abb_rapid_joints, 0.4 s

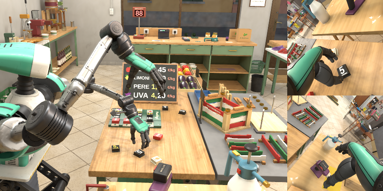R joints 123 36 -66 84 -101 106 -136, 516 -153 462, 0 0 -100, 100 0 0, 96, tips 15 -12 123, 21 106 124, 4 106 125, -13 107 122, -28 104 102. L joints 75 67 -75 115 75 -52 8, 493 175 65, 1 0 -100, -75 66 -1, 50, tips 16 -14 125, 24 -79 126, 7 -80 126, -10 -40 66, -21 -39 59. Torso joints 250. Base. Camera 524 -1048 775, -1 94 -35, 100 2 2
T_ROB_R: MoveAbsJ [122.7,35.5,-65.7,83.5,-101.3,106.4,-135.6], vmax, fine, tool0;
T_ROB_R: g_MoveTo 96.0;
T_ROB_R: Set_thumb [14.9,-12.0,123.1];
T_ROB_R: Set_index [21.1,105.6,124.2];
T_ROB_R: Set_middle [3.9,106.3,125.3];
T_ROB_R: Set_ring [-12.5,106.7,121.6];
T_ROB_R: Set_little [-28.2,104.4,102.2];
T_ROB_L: MoveAbsJ [75.0,66.5,-75.2,115.0,75.0,-51.7,7.7], vmax, fine, tool0;
T_ROB_L: g_MoveTo 50.5;
T_ROB_L: Set_thumb [15.5,-14.0,124.7];
T_ROB_L: Set_index [24.0,-79.4,125.8];
T_ROB_L: Set_middle [6.5,-79.5,125.6];
T_ROB_L: Set_ring [-9.7,-39.9,65.7];
T_ROB_L: Set_little [-21.3,-39.1,59.5];
Set_torso [249.6];
Set_base [0.0,0.0,0.0];

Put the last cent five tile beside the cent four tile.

T_ROB_L: MoveAbsJ [71.4,65.9,-76.8,113.8,71.5,-47.8,7.9], vmax, fine, tool0;
T_ROB_L: g_MoveTo 46.2;
T_ROB_L: Set_thumb [14.5,-17.0,124.7];
T_ROB_L: Set_index [24.0,-76.4,125.8];
T_ROB_L: Set_middle [6.5,-76.5,125.6];
T_ROB_L: Set_ring [-9.8,-40.4,65.4];
T_ROB_L: Set_little [-21.1,-39.1,59.6];
Set_base [0.2,-0.2,0.0];
